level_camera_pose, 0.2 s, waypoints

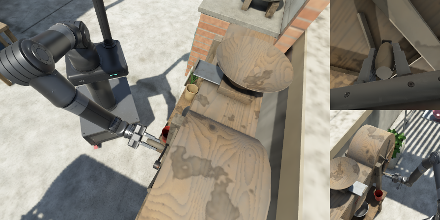R 14 749 238, 92 12 -38, 39 -50 78, 30. Camera 1540, 7 87 49, 100 -8 0
R504687309592512462539450578030

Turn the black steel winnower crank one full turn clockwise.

R507658316595504470510402519025
